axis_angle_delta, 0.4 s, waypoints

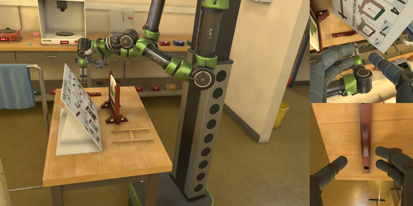R 463 -413 115, 4 -9 -99, 12 99 -9, 43, tips 0 -31 145, 12 29 146, -12 30 146. L 462 -87 321, 23 -62 -75, 93 -9 36, 22, tips 0 20 145, 12 -19 146, -12 -19 146. Base. Camera 704 1096 721, -39 -81 -45, -91 40 8

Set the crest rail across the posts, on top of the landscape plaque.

right position: 0.4 0.2 -5.3; rotation: 0.90 0.25 -0.36 8.1; gripper: 4.3; thumb: 0.0 0.0 0.0; index: 0.0 0.0 0.0; middle: 0.0 0.0 0.0
left position: 1.7 0.4 1.3; rotation: 0.08 -0.98 0.16 4.1; gripper: 2.2; thumb: 0.0 0.0 -0.1; index: 0.0 0.0 0.0; middle: 0.0 0.0 0.0
base: 0.0 0.0 0.0
